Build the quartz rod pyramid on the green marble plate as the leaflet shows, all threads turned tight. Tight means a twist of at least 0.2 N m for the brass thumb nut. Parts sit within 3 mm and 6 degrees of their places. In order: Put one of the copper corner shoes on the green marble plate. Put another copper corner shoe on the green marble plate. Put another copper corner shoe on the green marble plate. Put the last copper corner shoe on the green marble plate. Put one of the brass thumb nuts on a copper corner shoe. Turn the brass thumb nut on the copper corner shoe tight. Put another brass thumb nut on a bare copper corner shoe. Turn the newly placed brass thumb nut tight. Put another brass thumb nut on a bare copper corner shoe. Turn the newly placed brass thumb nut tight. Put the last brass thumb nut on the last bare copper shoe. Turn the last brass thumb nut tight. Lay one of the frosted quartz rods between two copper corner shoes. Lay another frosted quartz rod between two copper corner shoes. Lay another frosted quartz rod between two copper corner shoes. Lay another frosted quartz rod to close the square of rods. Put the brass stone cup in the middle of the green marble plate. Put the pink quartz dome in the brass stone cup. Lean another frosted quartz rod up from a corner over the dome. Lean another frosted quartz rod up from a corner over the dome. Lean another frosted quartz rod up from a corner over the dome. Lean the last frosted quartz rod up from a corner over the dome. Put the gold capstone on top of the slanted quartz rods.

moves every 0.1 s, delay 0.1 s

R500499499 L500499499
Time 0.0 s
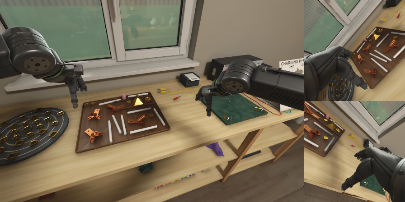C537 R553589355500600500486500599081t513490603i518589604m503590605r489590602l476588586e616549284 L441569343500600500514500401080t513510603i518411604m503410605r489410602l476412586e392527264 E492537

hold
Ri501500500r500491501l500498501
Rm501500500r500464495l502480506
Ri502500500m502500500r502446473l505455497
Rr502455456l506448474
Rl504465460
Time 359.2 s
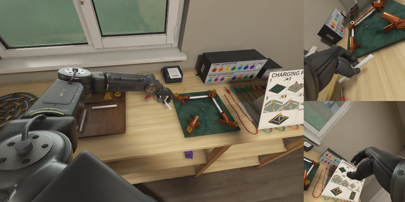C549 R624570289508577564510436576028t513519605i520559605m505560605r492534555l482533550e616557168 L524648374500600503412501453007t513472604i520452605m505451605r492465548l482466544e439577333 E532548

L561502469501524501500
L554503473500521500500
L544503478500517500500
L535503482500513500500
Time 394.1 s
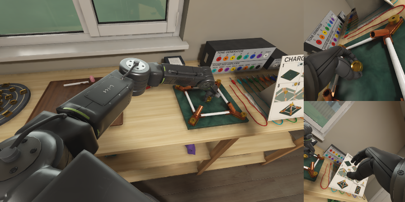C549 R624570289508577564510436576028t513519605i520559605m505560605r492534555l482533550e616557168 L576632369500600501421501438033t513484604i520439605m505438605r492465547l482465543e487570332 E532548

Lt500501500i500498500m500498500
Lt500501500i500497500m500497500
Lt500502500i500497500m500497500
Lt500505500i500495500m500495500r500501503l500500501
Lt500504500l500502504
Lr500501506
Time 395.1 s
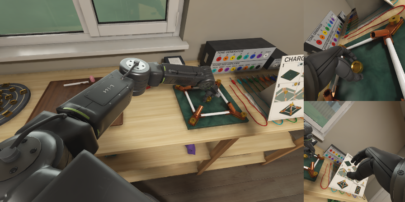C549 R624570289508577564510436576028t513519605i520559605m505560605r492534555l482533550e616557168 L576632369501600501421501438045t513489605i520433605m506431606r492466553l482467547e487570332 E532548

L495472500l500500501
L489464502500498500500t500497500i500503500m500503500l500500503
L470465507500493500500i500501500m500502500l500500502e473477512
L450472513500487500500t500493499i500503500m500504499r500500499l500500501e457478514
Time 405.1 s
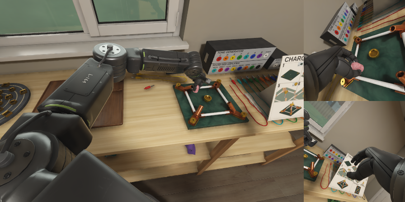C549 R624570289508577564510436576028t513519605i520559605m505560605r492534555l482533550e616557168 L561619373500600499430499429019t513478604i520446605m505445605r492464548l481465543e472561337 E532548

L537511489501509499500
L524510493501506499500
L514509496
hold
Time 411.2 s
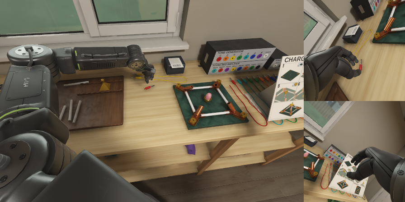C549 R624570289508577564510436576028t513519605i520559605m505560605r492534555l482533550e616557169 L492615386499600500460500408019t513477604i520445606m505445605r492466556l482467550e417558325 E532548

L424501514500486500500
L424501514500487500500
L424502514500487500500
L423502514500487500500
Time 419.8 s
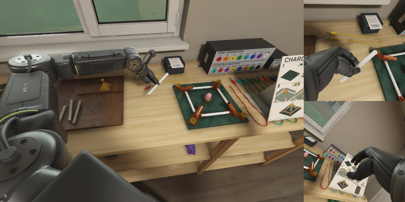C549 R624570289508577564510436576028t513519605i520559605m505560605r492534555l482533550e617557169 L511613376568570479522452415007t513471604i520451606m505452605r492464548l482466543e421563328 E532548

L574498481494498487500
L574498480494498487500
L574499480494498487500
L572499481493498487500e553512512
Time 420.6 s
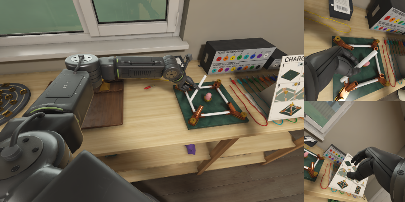C549 R624570289508577564510436576028t513519605i520559605m505560605r492534555l482533550e616557168 L557612365585546473511436424007t513471604i520451606m505452605r492464548l482466543e450569337 E532548

L526502492
L517502495
L509501497499500499500
hold
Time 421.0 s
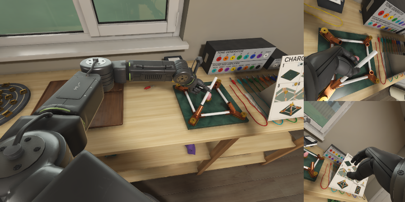C549 R624570289508577564510436576028t513519605i520559605m505560605r492534555l482533550e616557168 L568612362588540473507434426007t513471604i520451606m505452605r492464548l482466543e459572337 E532548

Lt499492498m500503499
hold
hold
hold
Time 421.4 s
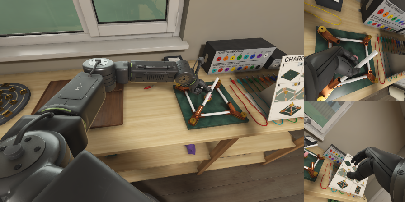C549 R624570289508577564510436576028t513519605i520559605m505560605r492534555l482533550e616557168 L569612362588540472507433426007t512471604i520452605m505451605r492464548l482466543e459572337 E532548

hold
L497500500
hold
hold
hold
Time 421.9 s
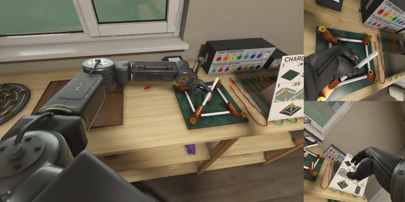C549 R624570289508577564510436576028t513519605i520559605m505560605r492534555l482533550e616557168 L569613362588540472507433426007t512471605i520452605m505451606r492464548l482466543e459572337 E532548

hold
L497498500t501492497i500504499m500504498
L496498500500501501500
L495499499
L495501498
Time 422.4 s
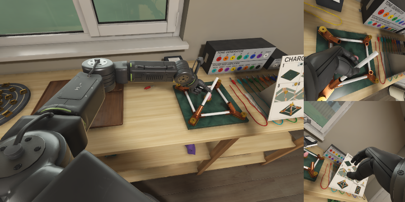C549 R624570289508577564510436576028t513519605i520559605m505560605r492534555l482533550e616557168 L568612362587540472507433426007t512471604i520452606m505451605r492464548l482466543e458572337 E532548

L496502497
L496503496
L496503496
L496503496
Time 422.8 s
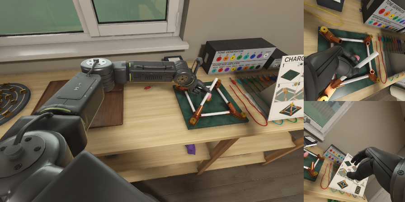C549 R624570289508577564510436576028t513519605i520559605m505560605r492534555l482533550e616557168 L567613362587540472507433426007t512471604i520452606m505451605r492464548l482466543e458572337 E532548

L497503496
Lt500498500i499502499
hold
Lt500503503i500503501m500502502r500502508l500502507
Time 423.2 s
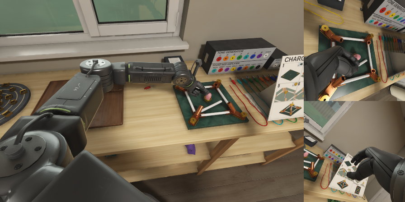C549 R624570289508577564510436576028t513519605i520559605m505560605r492534555l482533550e616557168 L566614361587540472507433426000t513464602i520455605m505455604r492464548l482466543e457572337 E532548

Lt500501502i501502501
Lt500500501i501503500m500503501
Li500503499m500501500r500500502
Lt501494498i499503499m500503498r500500499l501499499
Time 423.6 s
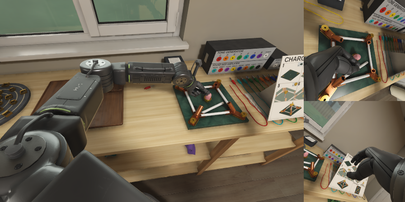C549 R624570289508577564510436576028t513519605i520559605m505560605r492534555l482533550e616557168 L566614361587540472507433426000t513467605i520459605m505457606r492466555l482468550e457572337 E532548

Lt501494499i499501500r500500497l501500498
Lm500502499l501500498
Lr500500498l500500498
Lt501495498i500502499m500502499r500499498
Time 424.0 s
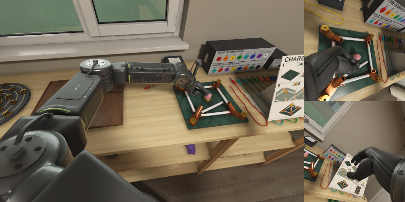C549 R624570289508577564510436576028t513519605i520559605m505560605r492534555l482533550e616557168 L566614361587540472507433426000t512465605i519459605m505458605r492466553l482467549e457572337 E532548

Lt501496498m500502499
Lm500503499l500499499
Lt500496499
R499495499e501496501 L499495499e501496500
R499489499e501489501 L499489499e501490500
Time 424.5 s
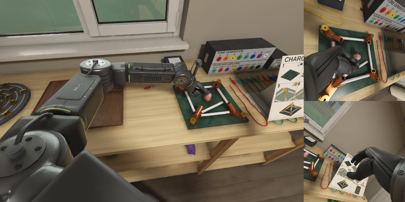C549 R624570289508577564510436576028t513519605i520559605m505560605r492534555l482533550e616557168 L566614361587540472507433426000t513465604i520458605m506458605r492465551l482466547e457572337 E532548

R499480499e501481501 L499481499e501482500
R498473499e501475502 L499473500e501475500
R498466500e501472502 L499466500e501470500
R498465500e501471502 L499465500r500500499e501469500
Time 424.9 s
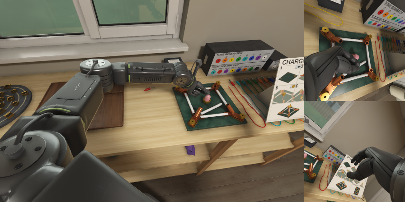C549 R624570289508576564510436576028t513519605i520559605m505560605r492534555l482533550e616557168 L566614361587540472507433426000t513465605i520458605m506458605r492465551l482466547e457572337 E532548

R499466500e501470502 L499466499e501470500
R499467500e501470502 L499467499e501470500
R499468499e501470501 L498468499e501470500
R499469499e501470501 L498469500e501470500
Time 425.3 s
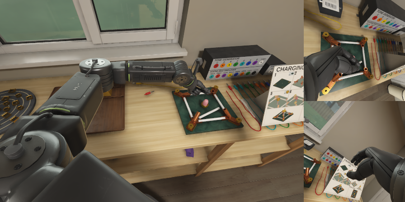C549 R624569289508577564510436576028t513519605i520559605m505560605r492534555l482533550e616557169 L566613361587540472507433426000t513465605i520458605m506458605r492465551l482466547e457572337 E532548

R499470499e501470501 L498470500e501470500
R498470499e501470501 L499471500e501471500
R499469500e501470501 L499470499e501471500
R498469500e501470502 L499470499e501471500
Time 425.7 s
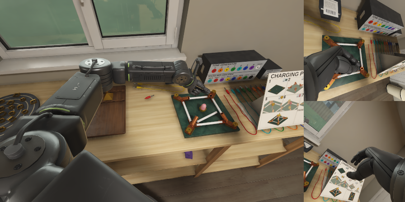C549 R624569289508577564510436576028t513519605i520559605m505560605r492534555l482533550e616557169 L566612361587540472507433426000t513465605i520458605m506458605r492465551l482466547e457572337 E532548

R499471500e501470502 L499470499e501471500
R498470499e501470501 L499470500e501470500
R499471499e501470501 L499471499e501471500
R499475499e500471501 L499475499e502473500
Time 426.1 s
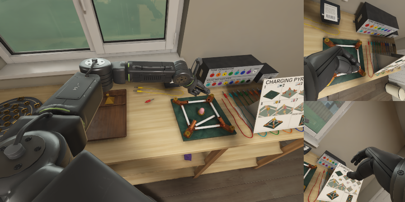C549 R624569289508577564510436576028t513519605i520559605m505560605r492534555l482533550e616557169 L566613361587540472507433426000t513465605i520458605m506458605r492465551l482466547e457572337 E532548

R499482499e501477501 L499482499e502480499
hold
hold
hold
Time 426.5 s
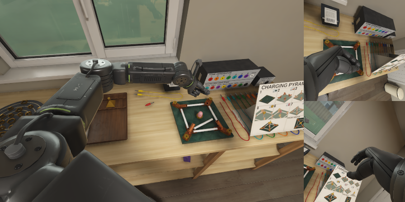C549 R624570289508577564510436576028t513519605i520559605m505560605r492534555l482533550e616557168 L566614361587540472507433426000t513465605i520458605m506458605r492465551l482466547e457572337 E532548

hold
R495503499499500500500t500503500i500499500m500498500 L497492499
R491508499498500500500m500499500 L493487499501500500500
R487521498495500501500t500508498i500497499m500497499r500500499 L483486497508501503500
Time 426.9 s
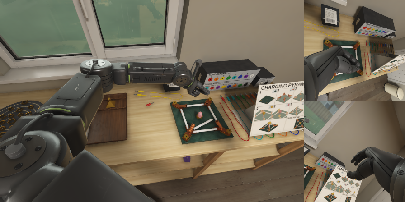C549 R623571289508577564510436576027t513520605i520559605m505559605r492534555l482533550e616557168 L566614360587540472507433426000t513465605i520458605m506458605r492465551l482466547e457572337 E532548

R483535498492501501500t500501500i500499500m500499500r500499500 L471490495515503507500
R479550498489501502500t500505499i500498500m500498500r500500499 L458497493524506511500
R475561498487501503500t500499501i500500501r500500501 L450503492529508514500
R474568498485502503500t500501500 L445508491532510515500
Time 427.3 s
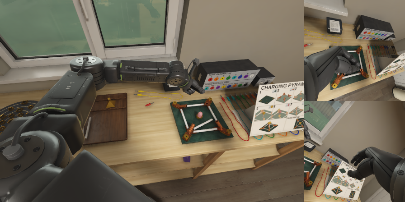C549 R619582288507582557511443581020t513525604i520557605m505557605r492534555l482533550e616558169 L557611359583551476509447416000t513465605i520458605m506458605r492465551l482466547e451570337 E532548

R474571498484502503500t500505499i500497499m500497499r500500499l500500499 L444511491533512517500e460492492
R475572498484502503500t500499500i500498500m500499500r499500500l501500500 L444514490532513518500
R475573498484502503500r499500500 L444515490532514519500
R475573498484502502500r500500501l500500501 L444517490531515520500
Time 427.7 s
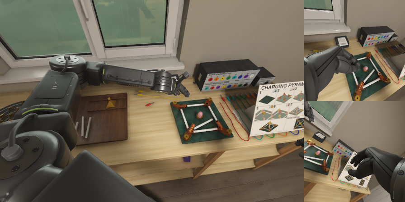C549 R611604287505590543515457589017t513526604i520555605m505555605r491534555l482533549e619560174 L540615357569571489504480402000t513465605i520458605m506458605r492465551l482466547e438568335 E532548

R475573498483502502500 L445518490530516521500
R475573498483501502500e510519540 L446519490528517522500
R476573498483501502500 L446519490527517523500
R476573498484502502500 L446520490526518524500
